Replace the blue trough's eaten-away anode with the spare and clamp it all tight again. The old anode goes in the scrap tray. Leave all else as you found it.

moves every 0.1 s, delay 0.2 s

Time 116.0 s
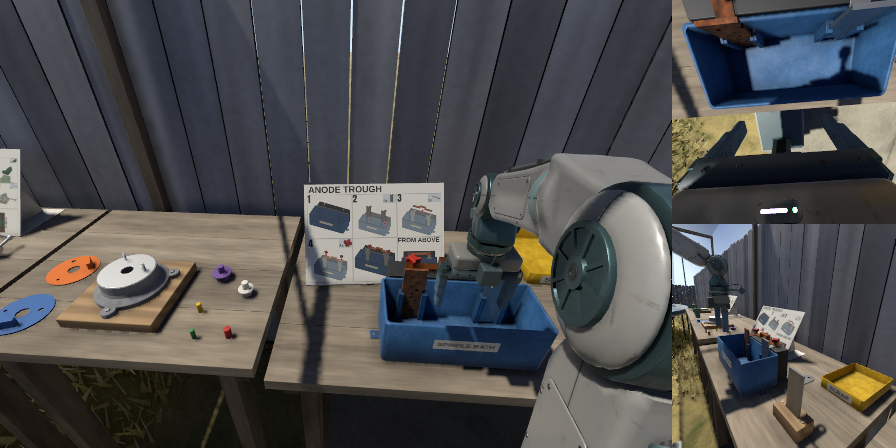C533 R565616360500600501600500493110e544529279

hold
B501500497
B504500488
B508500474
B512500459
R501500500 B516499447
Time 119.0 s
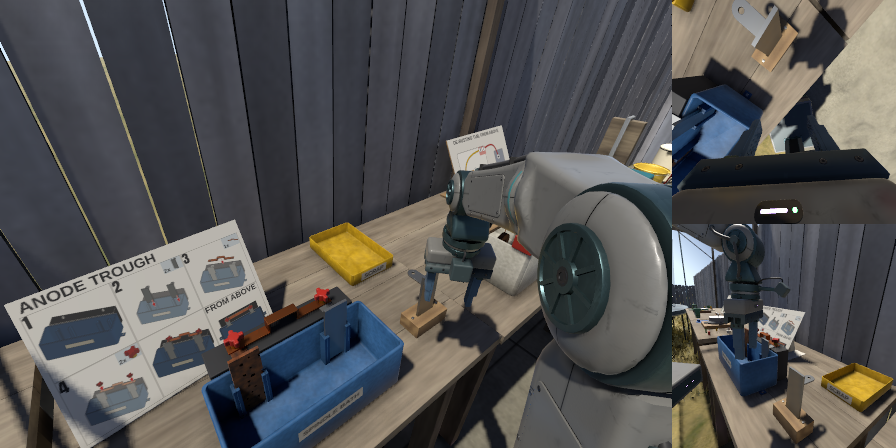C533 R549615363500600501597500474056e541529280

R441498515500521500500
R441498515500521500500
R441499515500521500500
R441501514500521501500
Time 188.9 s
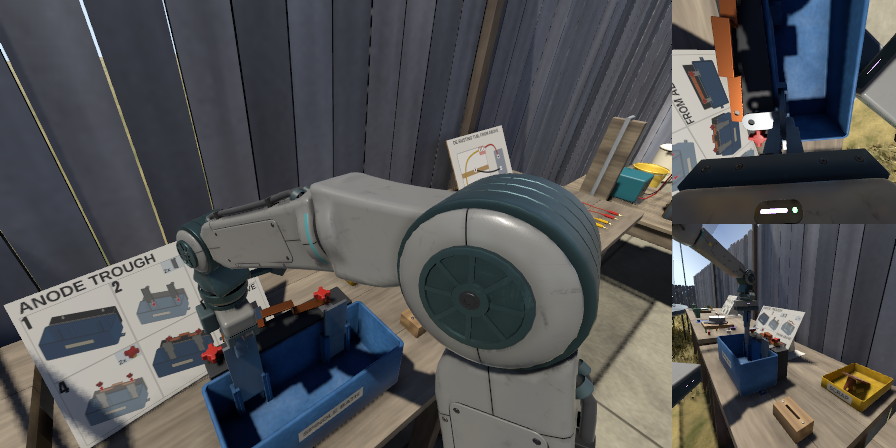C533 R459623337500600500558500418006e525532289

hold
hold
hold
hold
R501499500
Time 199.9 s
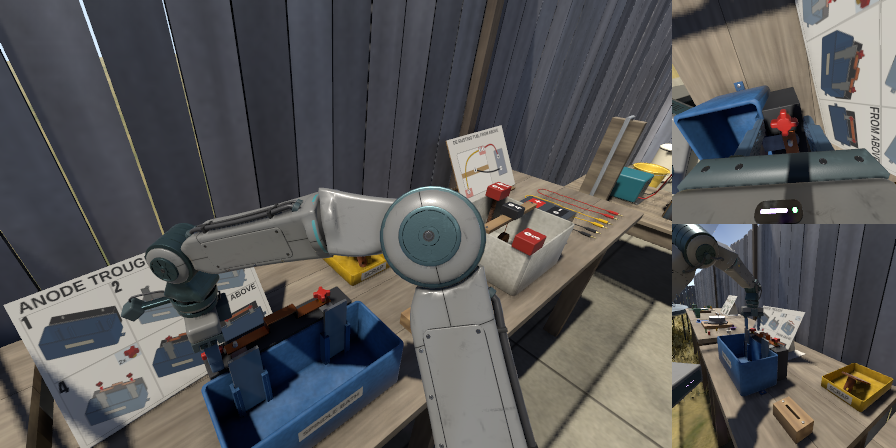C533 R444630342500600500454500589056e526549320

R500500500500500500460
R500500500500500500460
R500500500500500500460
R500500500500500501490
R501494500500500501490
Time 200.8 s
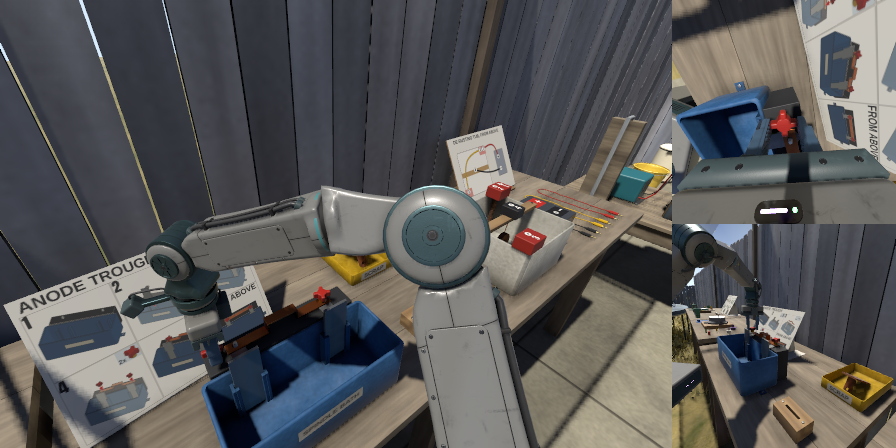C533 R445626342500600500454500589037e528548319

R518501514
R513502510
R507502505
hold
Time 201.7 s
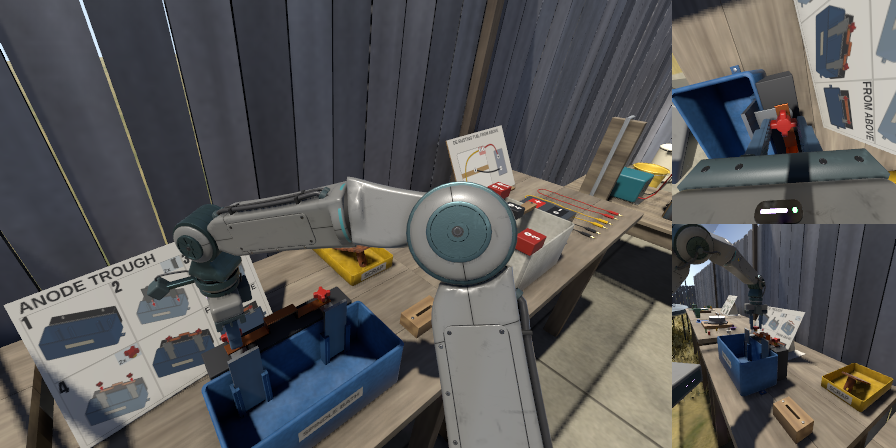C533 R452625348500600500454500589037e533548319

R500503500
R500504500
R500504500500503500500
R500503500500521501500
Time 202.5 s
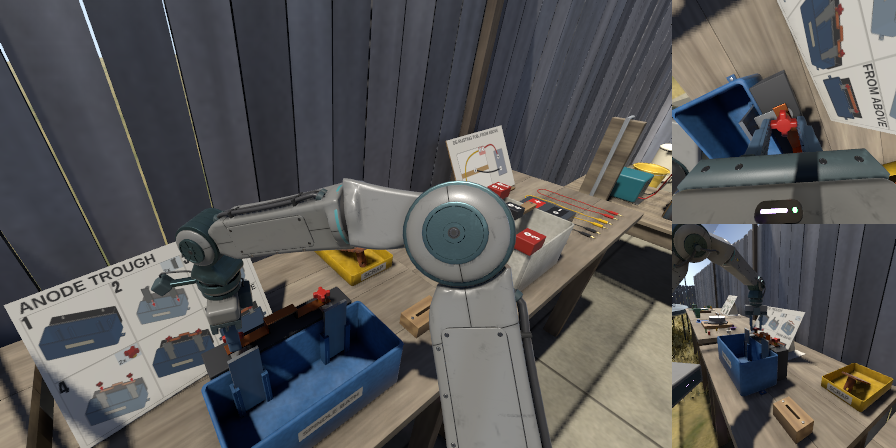C533 R452627348500600500490500599037e530545315

R499502500500556500500
R499502500500556499500
R499502500500556499500
R498502500500556499500
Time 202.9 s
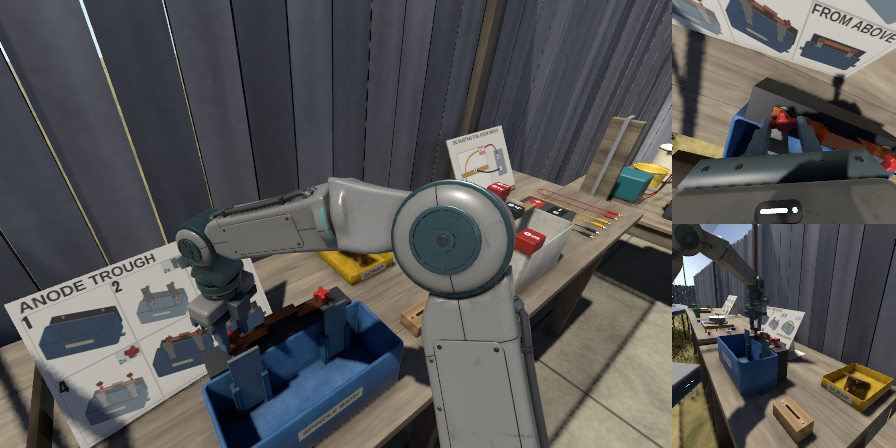C533 R452627348500600500562500578037e526541309

R498502501500556499500e491496491
R499502501500555499500
R499502501500555499500
R499502502500556499500
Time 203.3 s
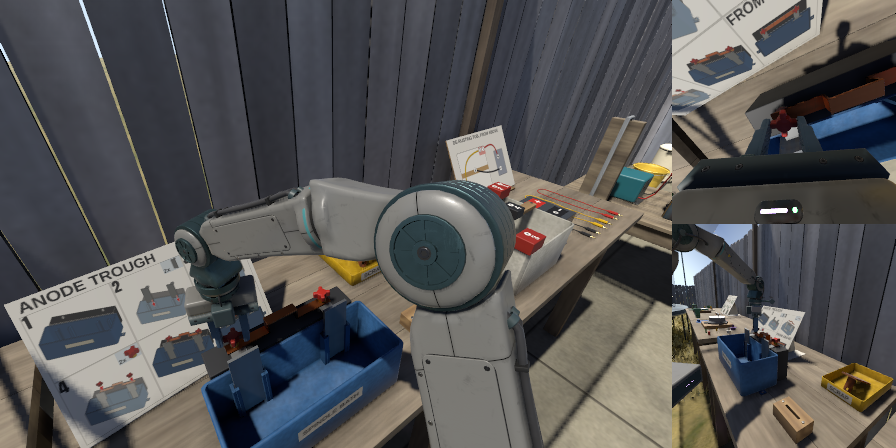C533 R452627347499600500599501512037e522539304

R500501502500557499500
R500501502500558498500
R501500502500559498500e493500494
R501499502500560498500
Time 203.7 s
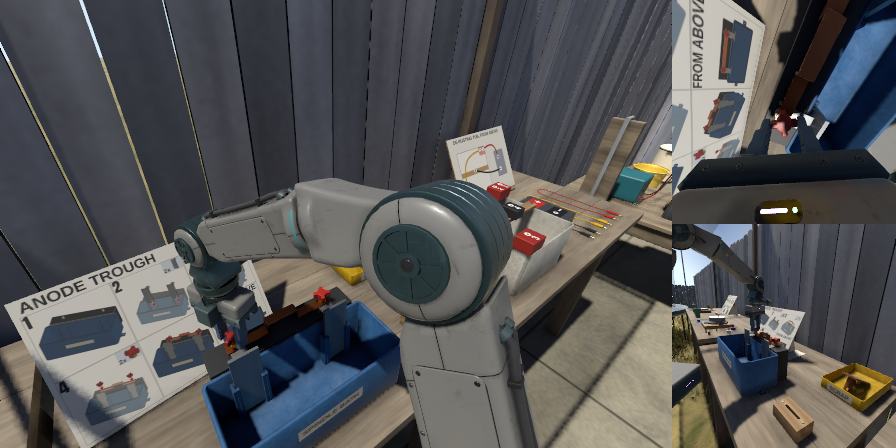C533 R451627348499600500579501438037e519538300

R501498502500560499500
R502497502500560499500
R502497502500556499500
R502496501500536499500
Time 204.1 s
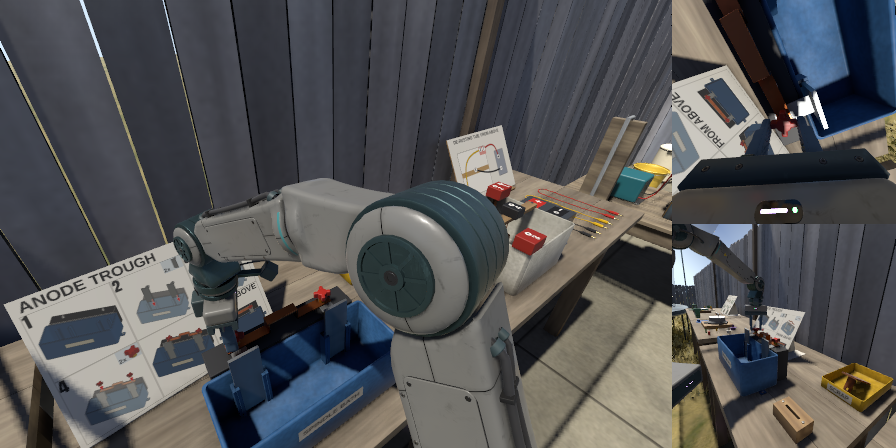C533 R451626348499600500507500400037e516537296

R502496501499515499500
hold
hold
R502496500500500499513
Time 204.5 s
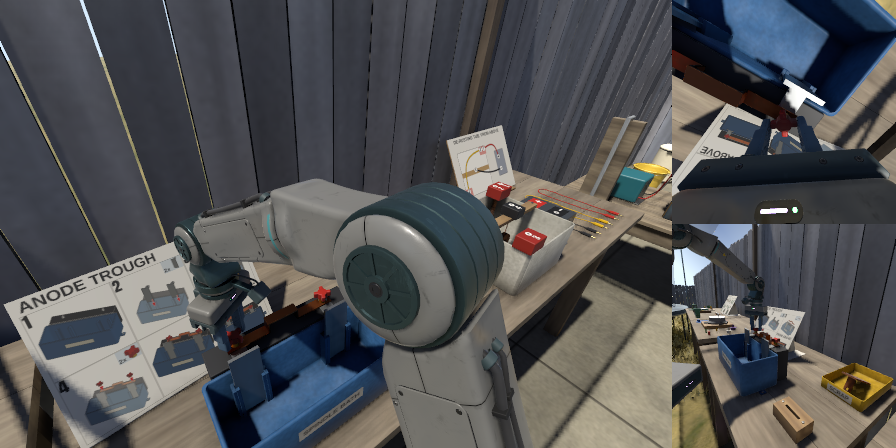C533 R451626348499600500465500406037e515537295

hold
hold
hold
R499501500499496500500
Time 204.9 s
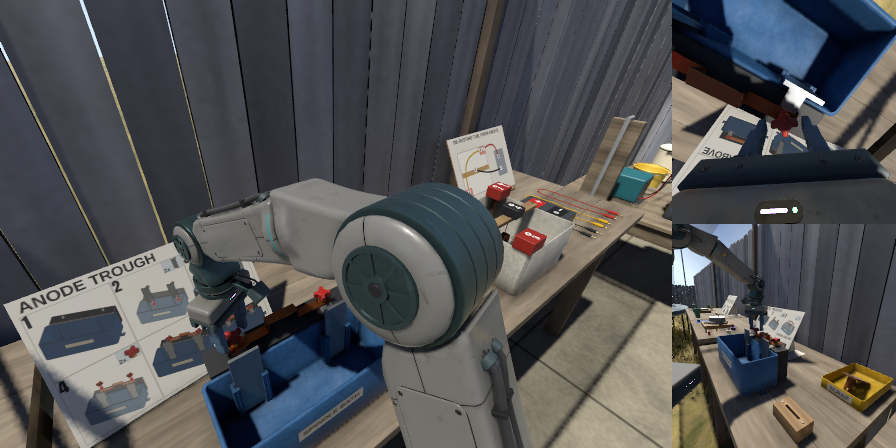C533 R452626348500600501465501406050e515537295

R500501500499477500500
R501500500500456500500
R501500500500444500500
R500500499499442501500e509501510
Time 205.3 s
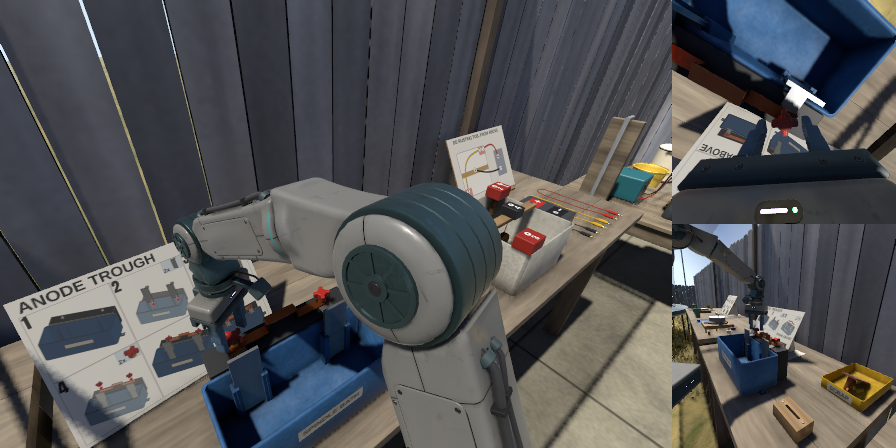C533 R452626348500600500485500401050e516537296

R500501500499442501500
R501501500500442500500
R500500500500441500500
R500500500499441500500
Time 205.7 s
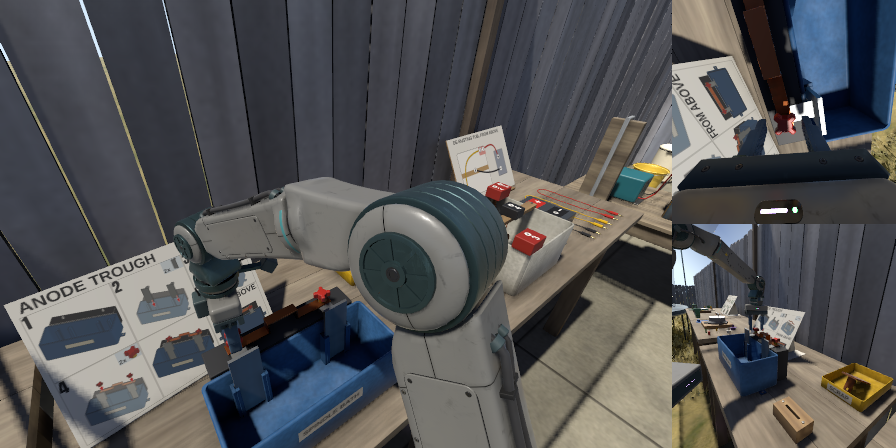C533 R452626348500600500561500421050e519538300

R500500501499442500500
R500500500500442501500e510504512
R500500499500442501500
R501500500500442500500
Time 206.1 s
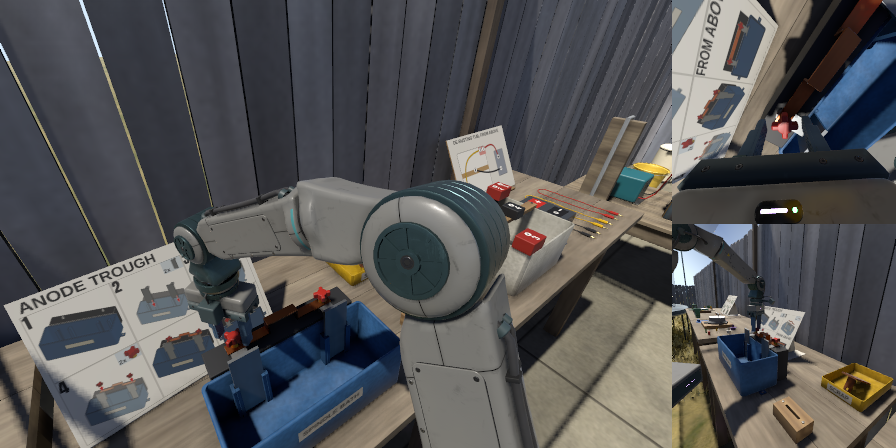C533 R452626348500600500600500492050e522540304

R500500500500442500500
R500500500499442500500e511508515
R501500500499442500500
R500500500500442500500
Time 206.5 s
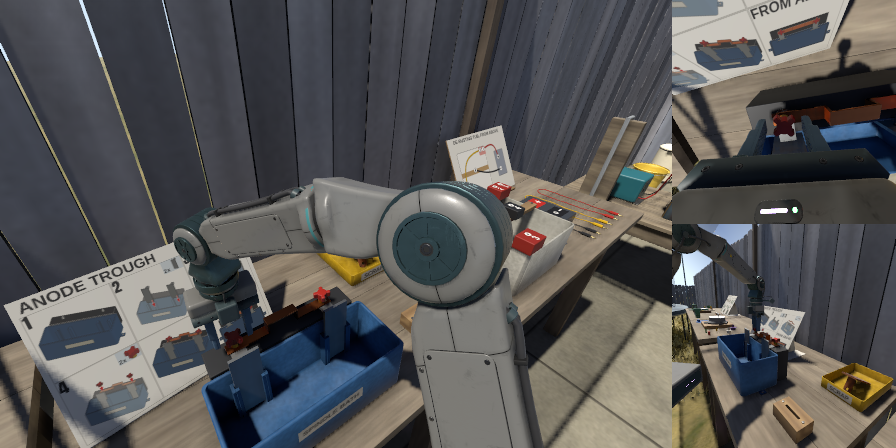C533 R452626348500600500574500568050e526542309

R500500499500441500500
R500501499500441500500e512512519
R501501501499442500500
R501500500499442500500
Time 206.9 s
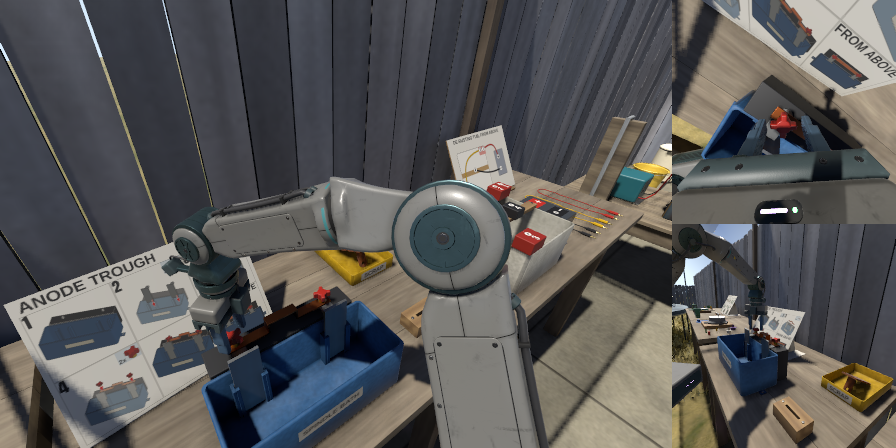C533 R452626348500600500500500600050e530545316

R500500500500442501500
R500500500500442501500
R500500500500442500500e510518521
R500500500500442500500
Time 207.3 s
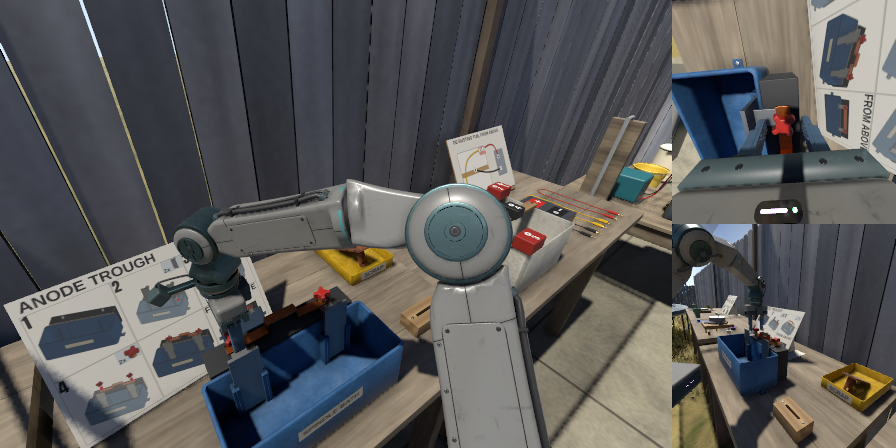C533 R452626348500600500427500568050e535551323

R500501500500442500500
R501501500500442500500
R500500500500442500500e506523519
R500500500500442500500
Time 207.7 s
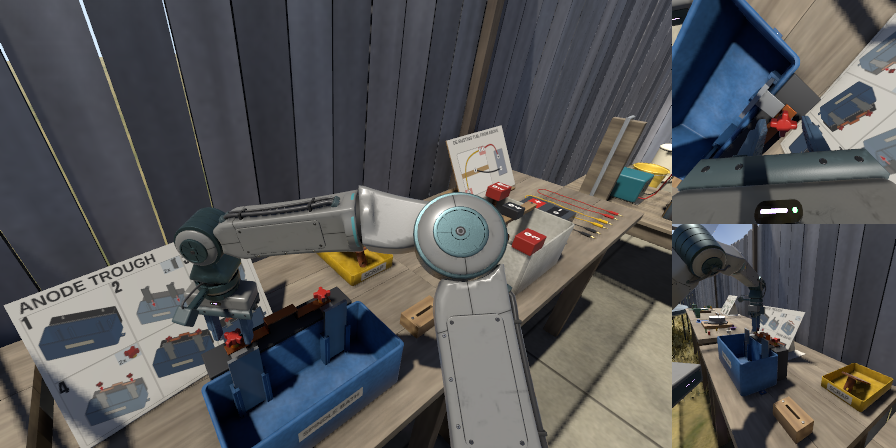C533 R452627348500600500400500493050e538559331

R500500500500442500500
R500500500500444500500
R500500500499459500500e502517512
R500500500499476500500
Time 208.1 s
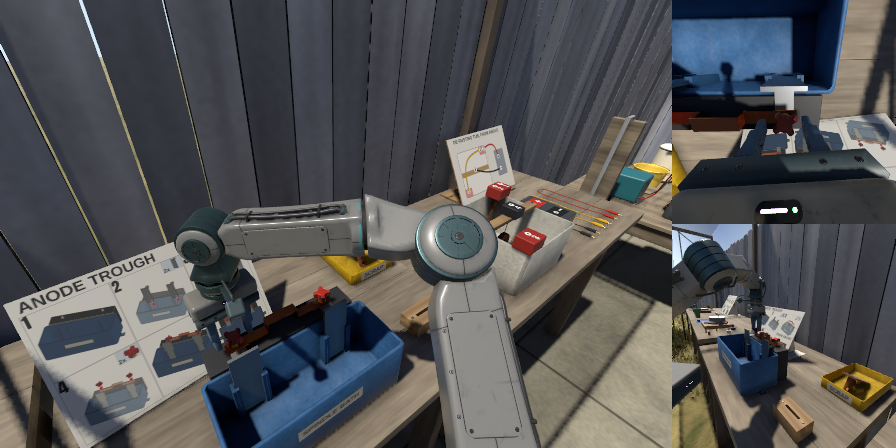C533 R452627348500600500437500422050e539567338

R500500500500489500500
hold
hold
R500500500500501500460
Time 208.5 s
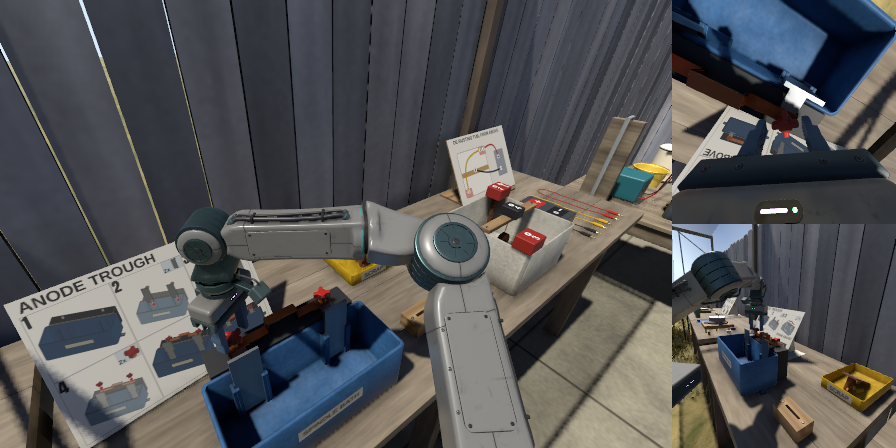C533 R452627348500600500465500406050e539571340

R500500499500500500460
R501500501500500500463
hold
R500500501500504500500
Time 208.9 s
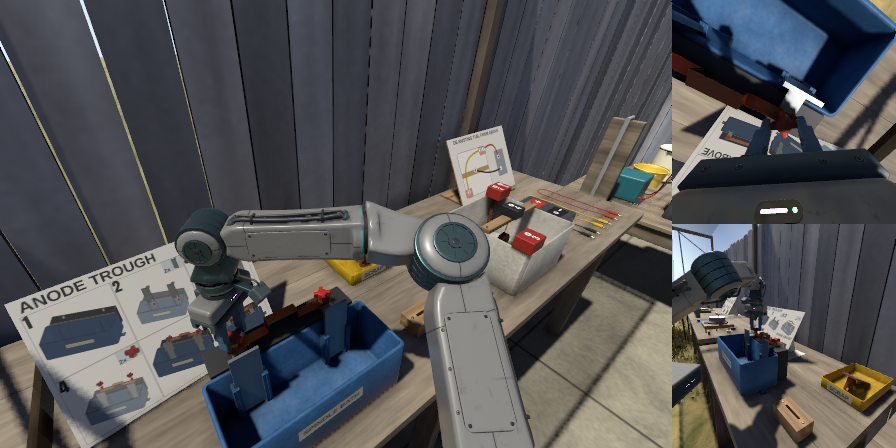C533 R452627348500600500465500406037e539571340

R500500501500523500500
R500500501500544500500e499485490
R500500501500555500500
R501500501500558500500
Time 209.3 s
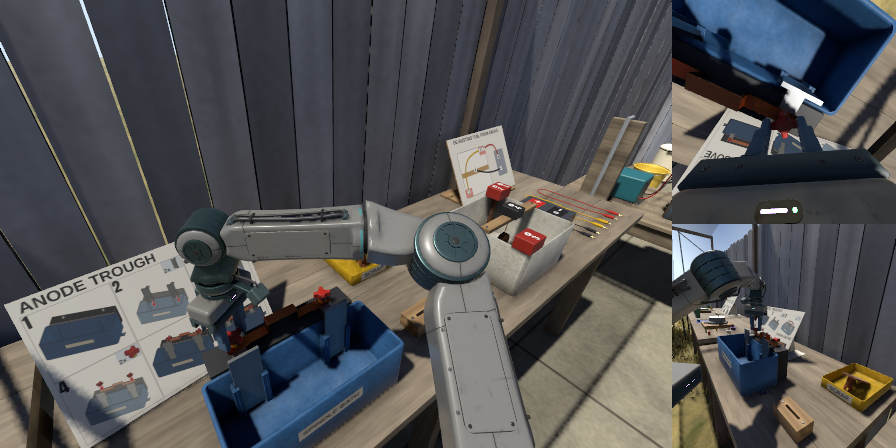C533 R452627348500600500447500415037e539567338

R501500501500558500500
R501500501500558499500e495480483
R500501501500558499500
R500501501500559499500
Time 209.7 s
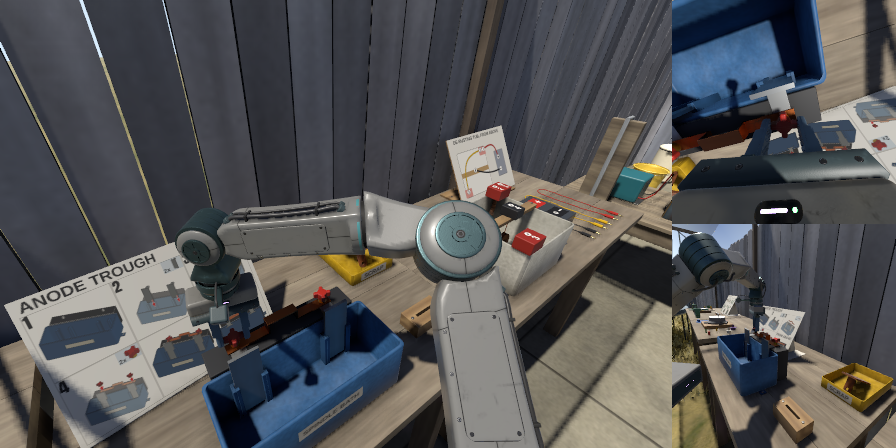C533 R452627348500600500402500478037e538559331

R500501501500559499500e492481481
R500501501500558499500
R500501501500558499500
R500501501500558499500e489486481
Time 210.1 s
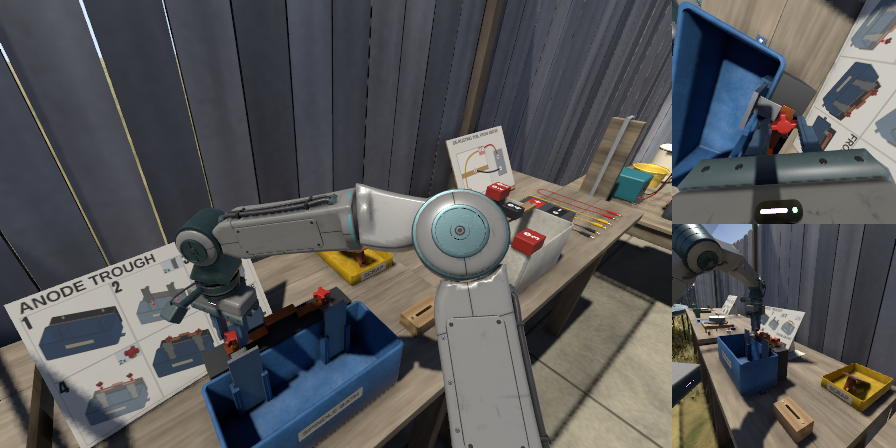C533 R452627348499600500417500556037e535551324

R500501501500558499500
R500501501500558499500
R500501501500559499500e488490484
R500501501500559499500
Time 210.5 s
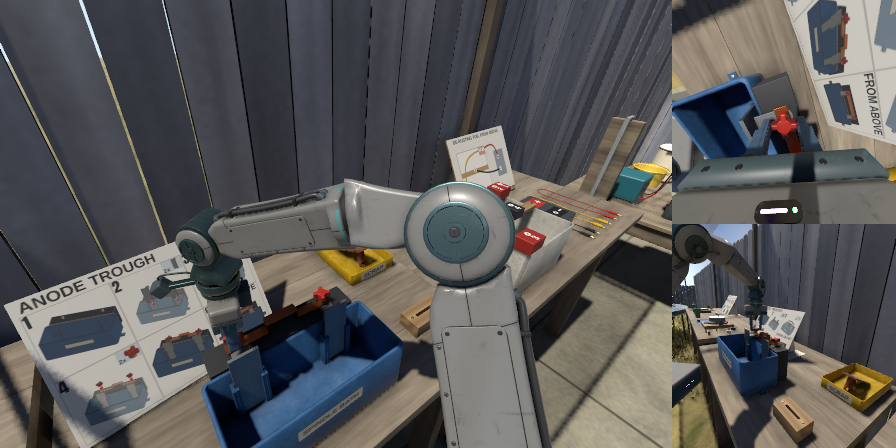C533 R452627348499600500483500599037e530545315

R500501501500558499500
R500501501500558499500
R500501501500558499500
R500501501500558499500
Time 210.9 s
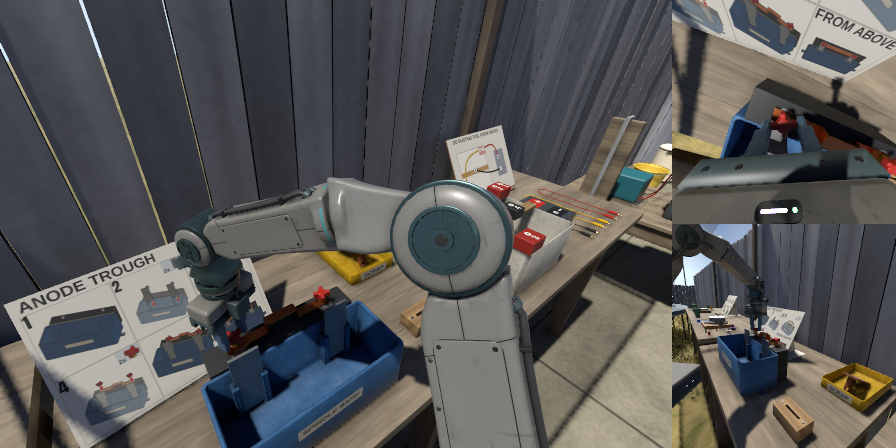C533 R452627348499600500560500580037e526541309

R500501501500558499500e491496491
R501501501500558499500
R501501501500558499500
R501502501500558499500
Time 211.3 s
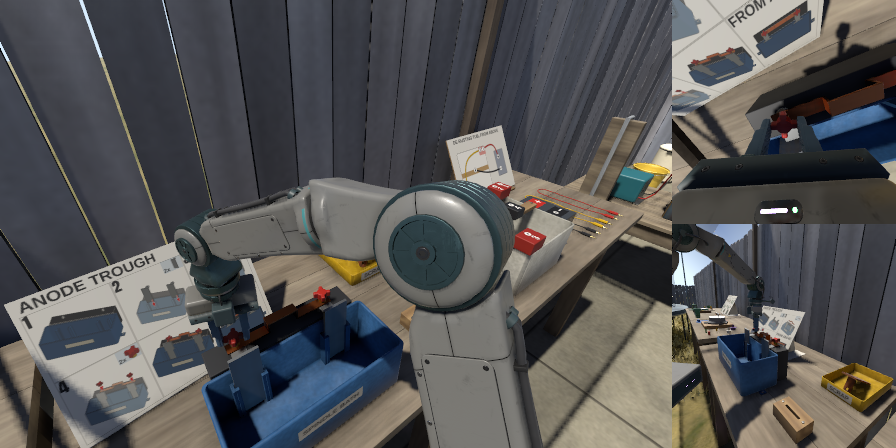C533 R452627348499600500599501512037e522539304

R501502501500558499500
R501502501500558499500
R501502501500558499500
R501502501500558499500e494500495
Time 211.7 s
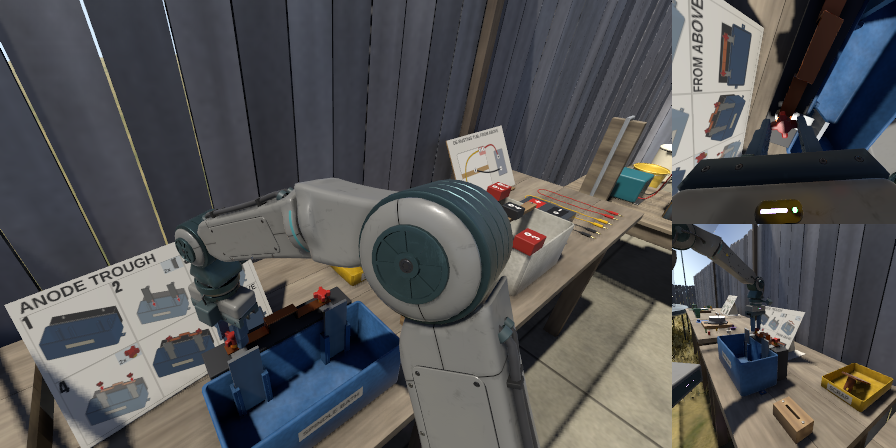C533 R452627348499600500577501436037e519538300

R501502501500558499500
R501502501500557499500
R501502501500547499500
R501502501499535499500
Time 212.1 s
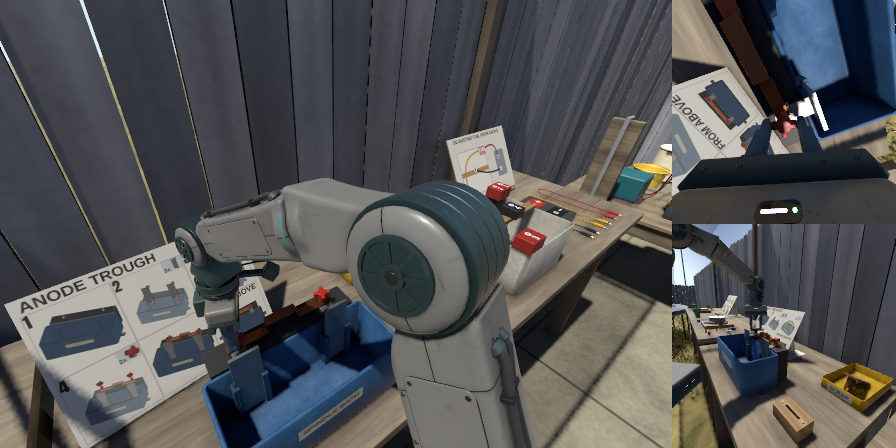C533 R452627348499600500507501400037e516537297

R501502501499520499500
hold
hold
hold
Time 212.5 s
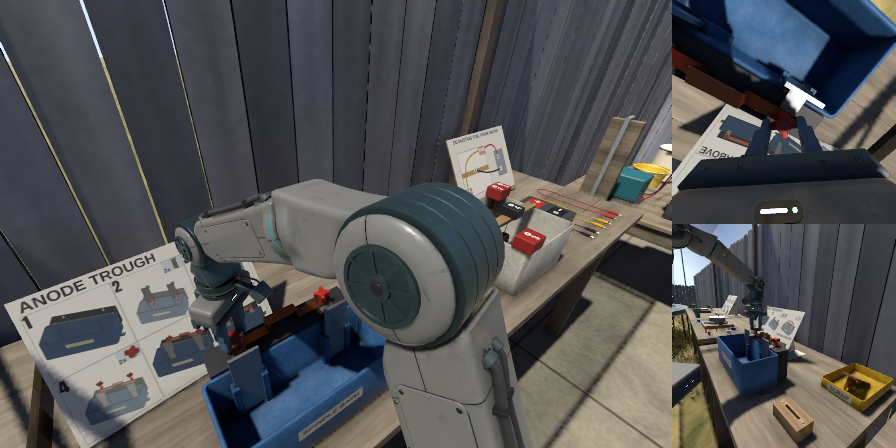C533 R452627348500600500465500406037e515537296

R501502501500500500513
hold
hold
hold
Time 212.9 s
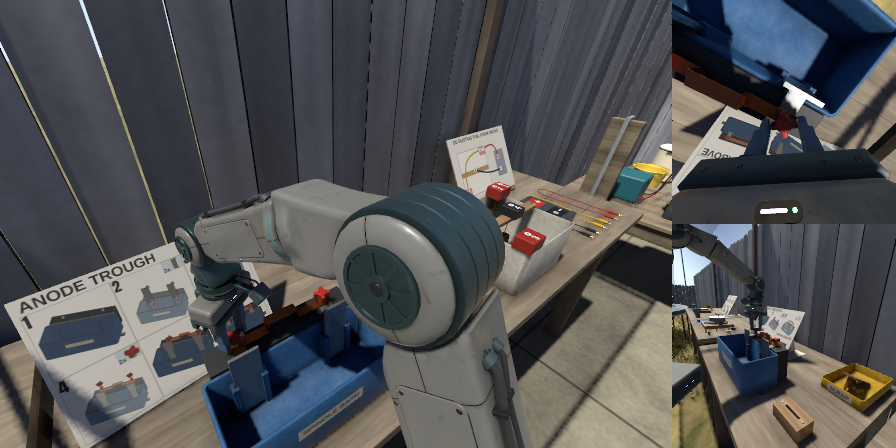C533 R452627348499600501465500406050e515537295

R500499499499488499500
R500499499499466500500
R500500500500449500500
R501500500500442501500
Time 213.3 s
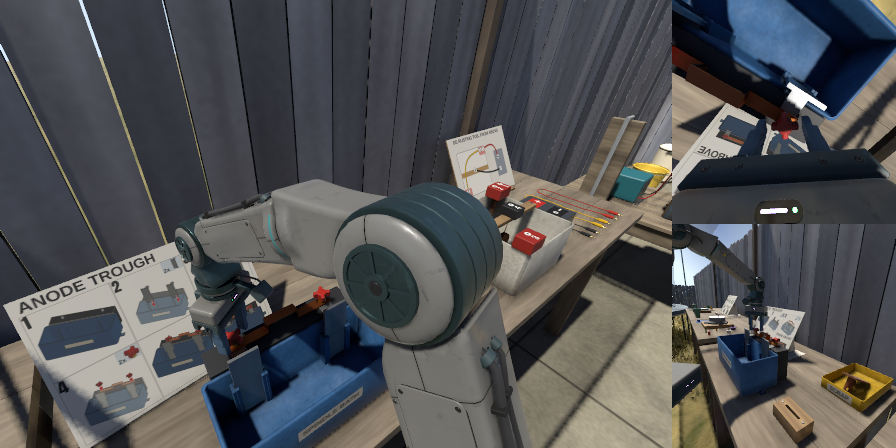C533 R452627348500600500485500401050e516537296

R500500500500442500500
R500500500499442500500e509502511
R500500500499442500500
R501500501499441501500
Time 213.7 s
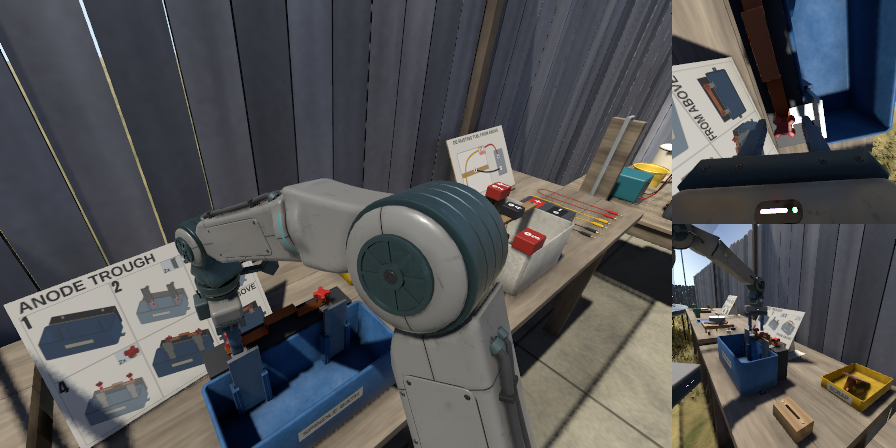C533 R452627348500600500562500421050e518538299

R500500500500441501500
R500500499500442500500
R500500500500442500500
R500500500499442500500e510506514
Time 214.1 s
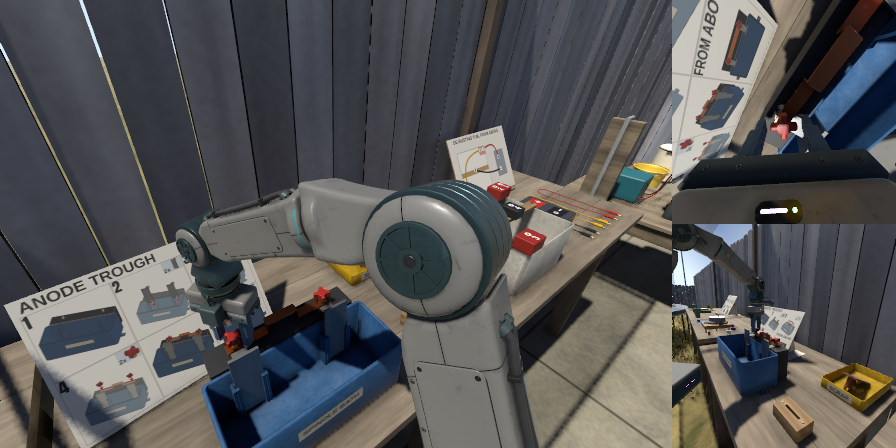C533 R452627348500600500600500492050e522539303

R500500500499442500500
R500500500500442501500
R500499500500442501500
R501500500500442500500e511509516
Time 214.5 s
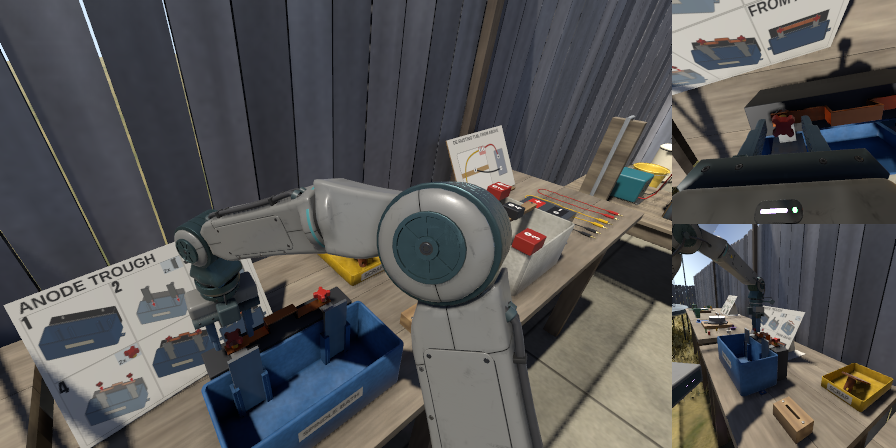C533 R452627348500600500574500568050e525541308

R500500501500442500500
R500500500500442500500
R500499500500442500500
R500500500500441500500e511514520
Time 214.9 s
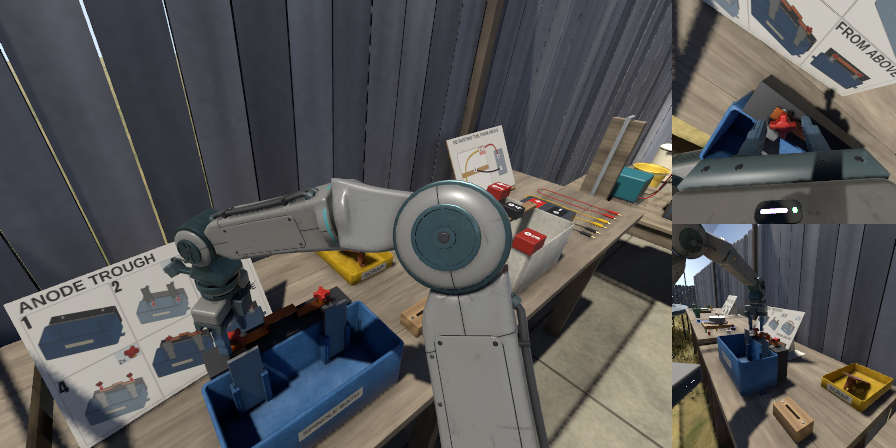C533 R452627348500600500501500600050e530545315

R500500500499441500500
R500500500499442500500
R500500500500442500500
R500500500500442501500e510518520
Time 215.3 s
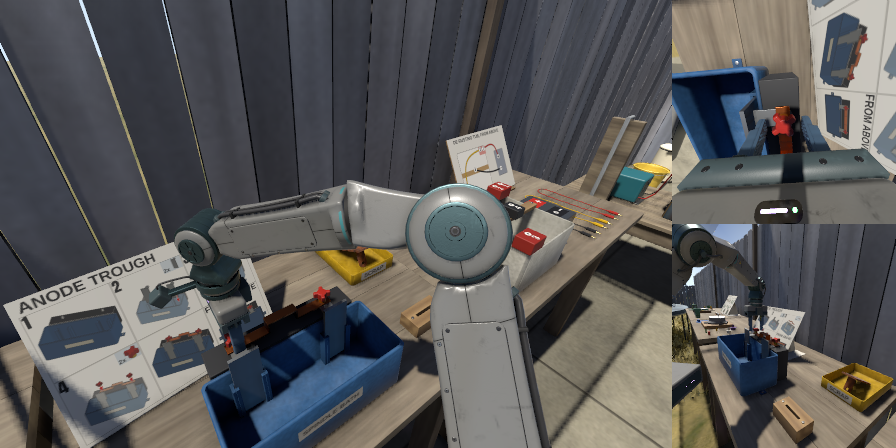C533 R452627348500600500427500568050e534551323

R501500500500442501500
R500500500500442500500
R500500500500442500500e505521519
R500500500500442500500
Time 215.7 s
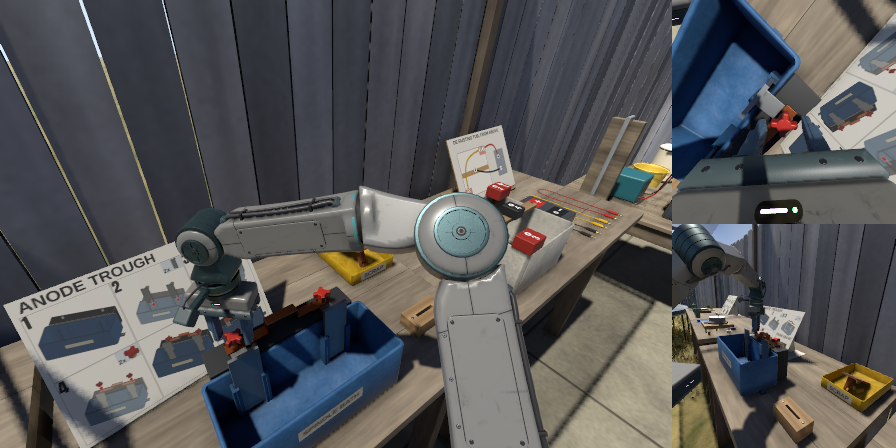C533 R452627348500600500400500493050e537558330

R501500500500442500500
R500500499500442500500e503523517
R499500500500451500500
R500501501500467500500
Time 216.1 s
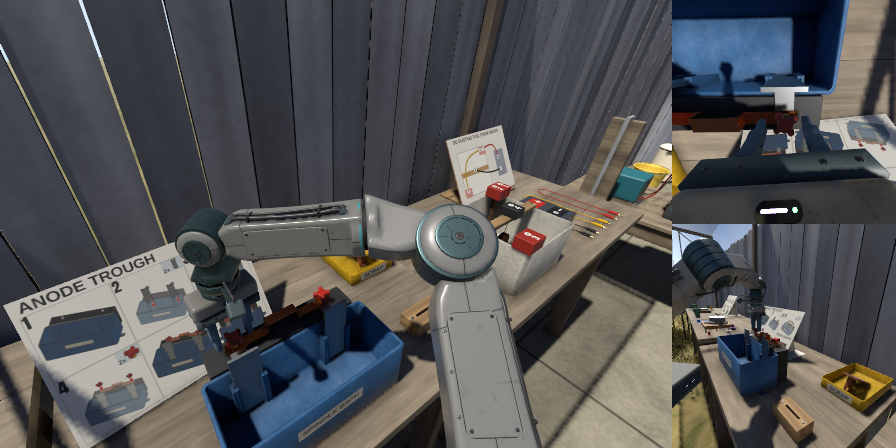C533 R452627348500600500437500422050e539567338

R500500500500483500500
R500500499
hold
R500500500500500500500
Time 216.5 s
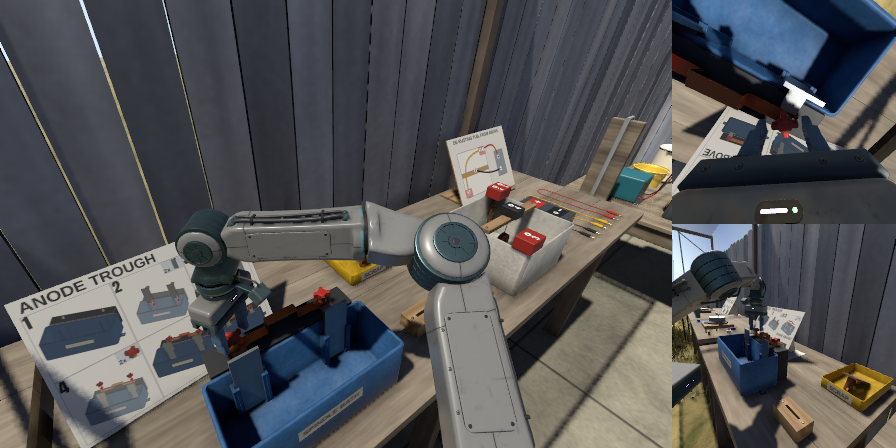C533 R452627348500600500465500406050e539571340

R500500500500500500460
R500500500500500500460
R501500500500500500461
hold
R501500501500512500500
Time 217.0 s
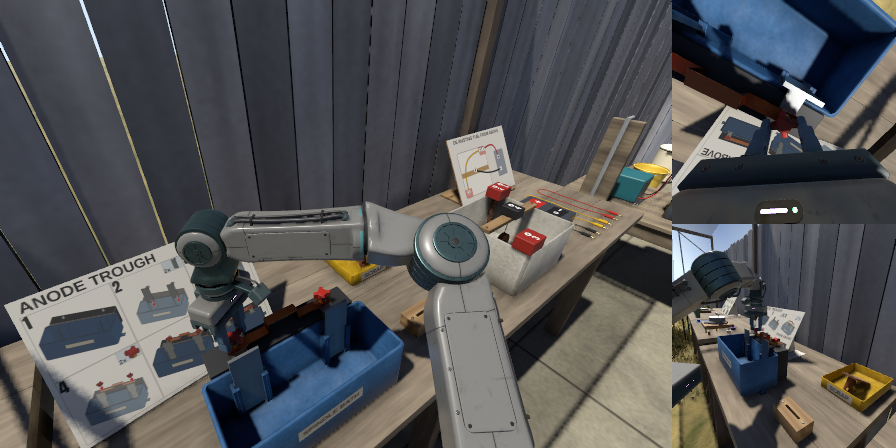C533 R452627348500600500465500406037e540571340

R501500501500534500500
R501500501500551500500e498483488
R501500500500557500500
R501500500500558499500
